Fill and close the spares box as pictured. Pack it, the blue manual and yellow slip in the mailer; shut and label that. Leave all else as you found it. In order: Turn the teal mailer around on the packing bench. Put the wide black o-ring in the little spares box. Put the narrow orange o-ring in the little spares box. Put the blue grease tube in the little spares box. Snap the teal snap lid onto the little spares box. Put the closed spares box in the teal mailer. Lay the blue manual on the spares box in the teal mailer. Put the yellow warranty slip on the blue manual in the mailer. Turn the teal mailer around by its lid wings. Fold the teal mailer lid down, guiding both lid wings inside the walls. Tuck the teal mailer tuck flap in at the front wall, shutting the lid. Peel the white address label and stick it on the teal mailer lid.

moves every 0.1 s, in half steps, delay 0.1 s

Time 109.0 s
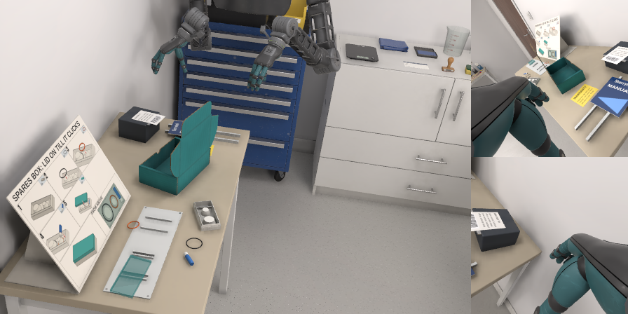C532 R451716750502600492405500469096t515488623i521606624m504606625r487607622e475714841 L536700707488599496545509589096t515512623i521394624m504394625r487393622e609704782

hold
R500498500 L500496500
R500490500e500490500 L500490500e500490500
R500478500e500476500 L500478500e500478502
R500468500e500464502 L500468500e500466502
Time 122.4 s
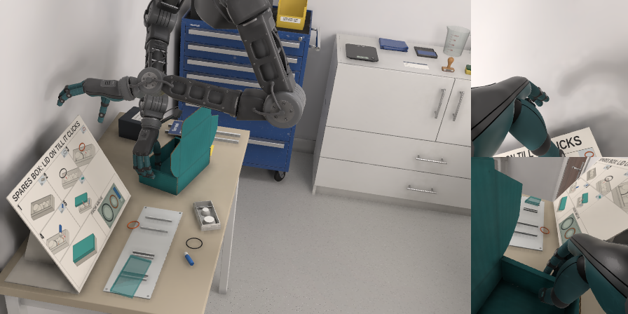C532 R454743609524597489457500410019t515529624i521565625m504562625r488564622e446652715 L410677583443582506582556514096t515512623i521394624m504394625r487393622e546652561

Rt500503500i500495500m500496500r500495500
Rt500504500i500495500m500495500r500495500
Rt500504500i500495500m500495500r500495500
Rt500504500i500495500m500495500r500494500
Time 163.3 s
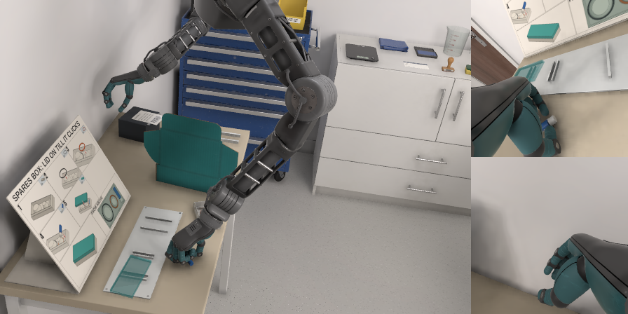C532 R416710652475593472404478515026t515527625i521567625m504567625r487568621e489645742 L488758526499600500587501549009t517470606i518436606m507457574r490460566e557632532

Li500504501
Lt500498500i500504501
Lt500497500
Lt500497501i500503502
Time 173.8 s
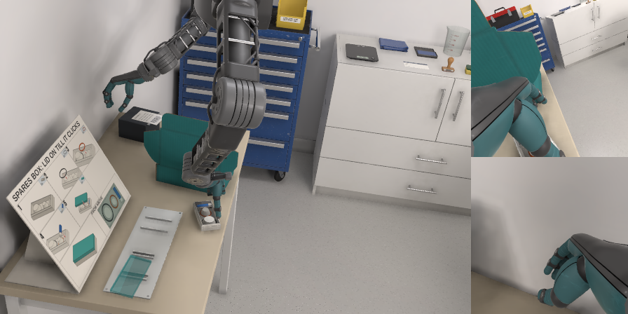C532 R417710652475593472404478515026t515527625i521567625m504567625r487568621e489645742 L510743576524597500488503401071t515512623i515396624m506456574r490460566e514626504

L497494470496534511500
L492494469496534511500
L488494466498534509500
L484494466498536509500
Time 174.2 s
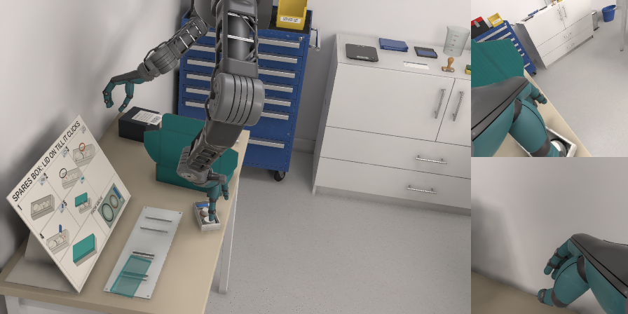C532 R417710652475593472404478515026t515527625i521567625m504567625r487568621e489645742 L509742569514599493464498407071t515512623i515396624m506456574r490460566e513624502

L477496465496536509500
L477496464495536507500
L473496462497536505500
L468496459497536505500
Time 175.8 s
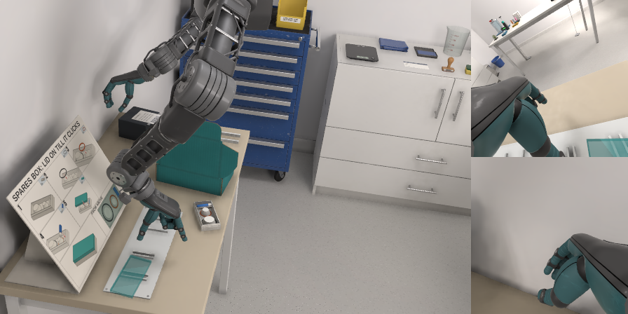C532 R417710652475593472404478515026t515527625i521567625m504567625r487568621e489645742 L472737524496600496401495487071t515512623i515396624m506456574r490460566e496619500

L444496429513534492500
L445498431515532491500
L450500436513530492500
L468500461507518495500
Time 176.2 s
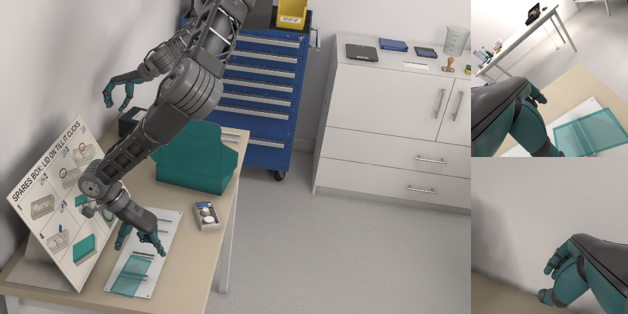C532 R417710652475593472404478515026t515527625i521567625m504567625r487568621e489645742 L460737509502600506401501512071t515512623i515396624m506456574r490460566e489621502

L490500488504506499500
hold
L502500500
hold
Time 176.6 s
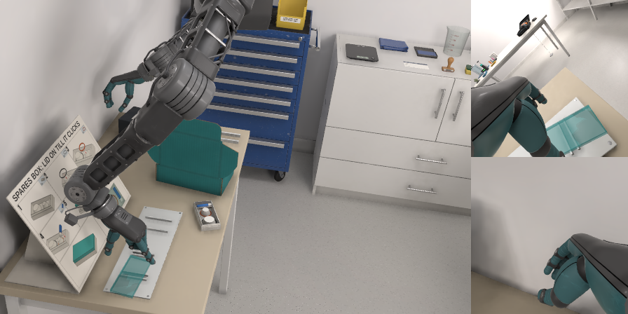C532 R417710652475593472404478515026t515527625i521567625m504567625r487568621e489645742 L457737504504599510402502520071t515512623i515396624m506456574r490460566e486621504

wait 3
Lm500500501
Li502498500m499500509
Li505498500m498493529
Li507499500m499466546
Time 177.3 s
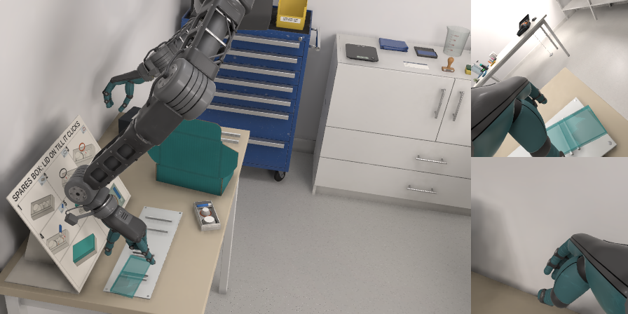C532 R417710652475593472404478515026t515527625i521567625m504567625r487568621e489645742 L457737504504599510402502520071t515512623i516395624m506457577r490460566e486621504

Li506500500m500446538
Lm500451519
Lm502469503
Lm501486500
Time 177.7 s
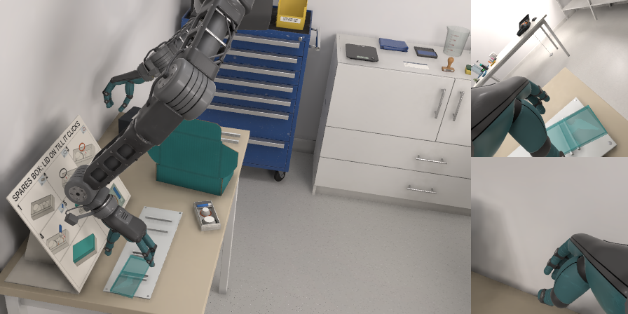C532 R417710652475593472404478515026t515527625i521567625m504567625r487568621e489645742 L457737504504599510402502520096t515512623i523395624m505407625r490460566e486621504

hold
hold
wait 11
L500502500t500498501i500501501m500501500
L502510500500502500500t500485501i500515501m500512500
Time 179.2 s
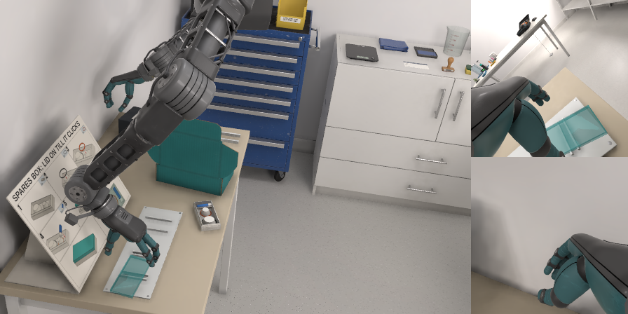C532 R417710652475593472404478515026t515527625i521567625m504567625r487568621e489645742 L457737504504599510402502520096t515512623i523394624m506394625r490460566e486621504

L502518498500502502500
L504522497503502504500t500489500m500512500
L504522497503502504500m500505500
L504522497503502504500m500504500
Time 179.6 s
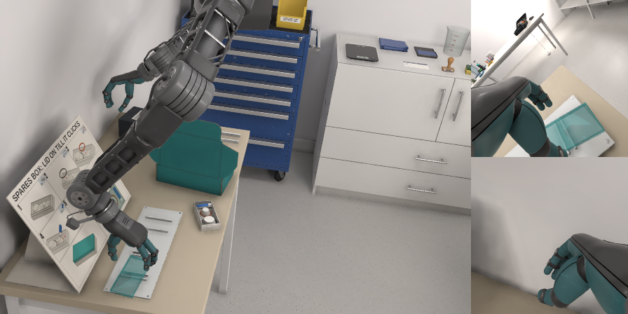C532 R417710652475593472404478515026t515527625i521567625m504567625r487568621e489645742 L457741504503599511402500522074t515497624i523410625m506407625r490460566e486623505

L504524497
L504524497503500504500
L504522499503502504500
L504520497
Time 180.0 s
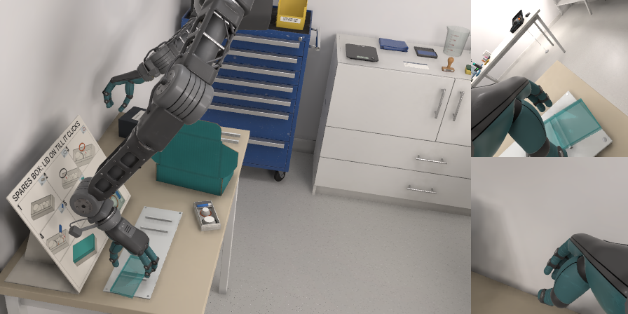C532 R417710652475593472404478515026t515527625i521567625m504567625r487568621e489645742 L458746503500599513403497522072t515497624i523410625m506410625r490460566e486626507

L502522500502502502500
L502520500
L502518498500500502500
L500518500
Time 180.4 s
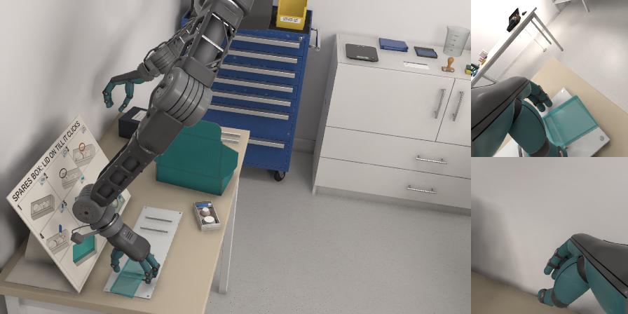C532 R417710652475593472404478515026t515527625i521567625m504567625r487568621e489645742 L458750503500599514403496523072t515497624i523410625m506410625r490460566e485629509

L500516500
L500512502t500494500i501507500m500505500
Li502508501
Lt500494500m500505500
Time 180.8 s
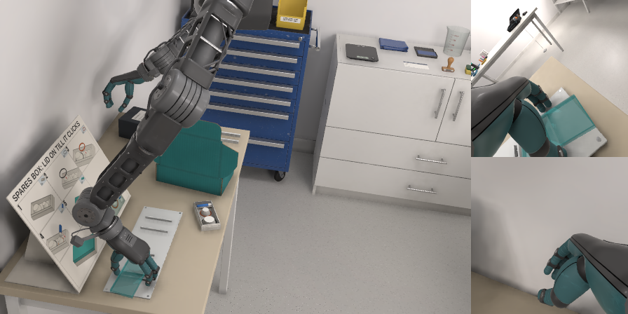C532 R417710652475593472404478515026t515527625i521567625m504567625r487568621e489645742 L458752502501599514403497523068t515495624i522410624m506412625r490460566e484630511

Lt499500500i501508501m501505500
Li501507501m501500500
hold
Lm500499500
Lt500498500
Li502501500
Lt501490500i501504500m500504499r500500499
Lr500500498
L499502504i501507501m500505500
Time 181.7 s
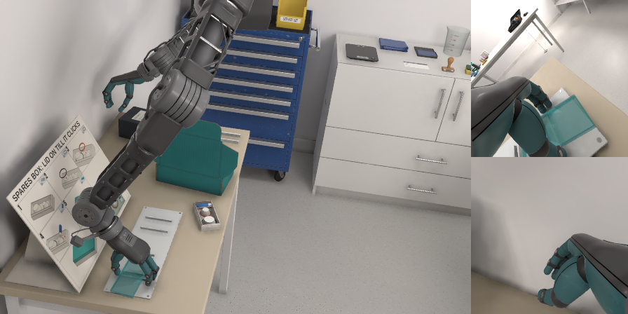C532 R417710652475593472404478515026t515527625i521567625m504567625r487568621e489645742 L458752502501599513403498523067t515495624i522410625m507414625r490460566e484630511

L499494504r500500498
L500484502t500492500m500506499
L500474500t500493500i500503500m500506499
L498464498t500492500i500504500m500506500r500500499
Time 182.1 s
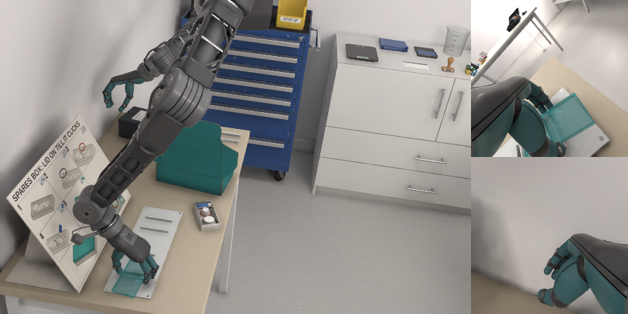C532 R417710652475593472404478515026t515527625i521567625m504567625r487568621e489645742 L458750503499599514403496523057t516489624i523417626m507417625r490460563e485629509

L500460498t500490500i500505500m500506500
L500474500t500489499m500507499r500499498
Lt500487499i500505500
Lt500486498i500506499m499508498
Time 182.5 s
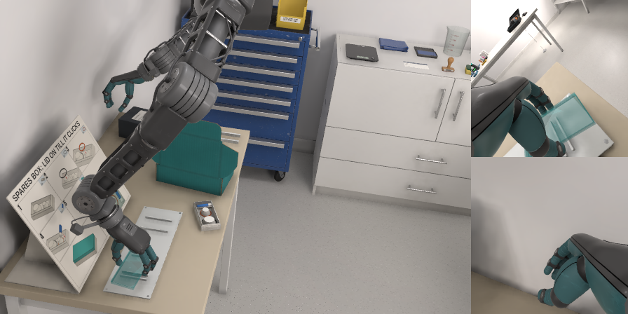C532 R417710652475593472404478515026t515527625i521567625m504567625r487568621e489645742 L458743503499599514403496523056t516489624i523418626m507418626r490459562e488623504

Lt500485498i500507499m499509498r500500499
L505500505498498500500
L524498540491494506500t501483498i500507499m500509498r500500499
L547496577483488509500t501481498i499508500m500510499
